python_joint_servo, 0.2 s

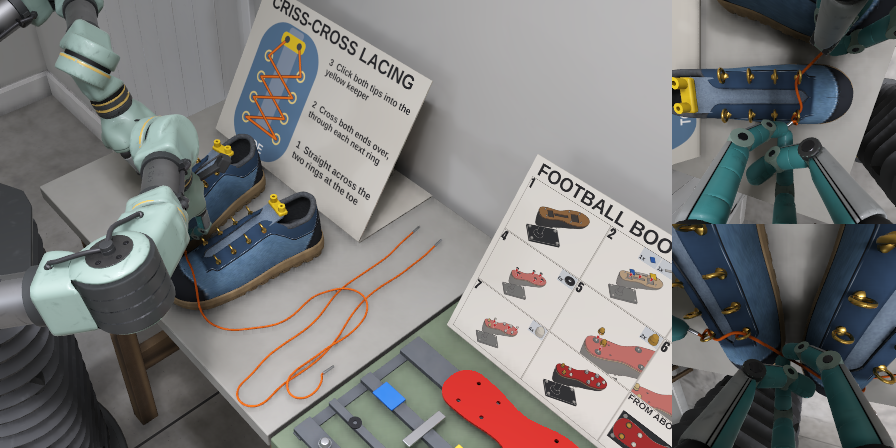R joints 104 20 -99 103 -100 80 -28, 463 19 68, 1 26 -97, -6 -96 -26, 11, tips 0 24 111, 8 2 146, -7 3 146. L joints 106 40 -93 129 -124 98 -55, 442 129 97, 30 -10 -95, -42 -91 -4, 9, tips 0 -28 102, 4 -1 145, -5 -1 145. Torso joints 203. Base. Camera 461 -954 1000, 18 69 -70, 97 -26 0
right.servo_j([1.807, 0.345, -1.730, 1.798, -1.747, 1.398, -0.493])
right.gripper.move(0.011)
right.move_thumb(0.000, 0.024, 0.111)
right.move_index(0.008, 0.002, 0.146)
right.move_middle(-0.007, 0.003, 0.146)
left.servo_j([1.846, 0.700, -1.631, 2.253, -2.168, 1.711, -0.963])
left.gripper.move(0.009)
left.move_thumb(0.000, -0.028, 0.102)
left.move_index(0.004, -0.001, 0.145)
left.move_middle(-0.005, -0.001, 0.145)
torso.move(0.203)
base.move(0.000, 0.000, 0.000)

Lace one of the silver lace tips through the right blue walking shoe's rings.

right.servo_j([1.824, 0.360, -1.724, 1.810, -1.734, 1.412, -0.503])
right.gripper.move(0.000)
right.move_thumb(0.000, 0.024, 0.112)
right.move_index(0.003, 0.002, 0.144)
right.move_middle(-0.004, 0.002, 0.144)
left.gripper.move(0.020)
left.move_index(-0.012, 0.001, 0.135)
left.move_middle(0.013, 0.002, 0.134)
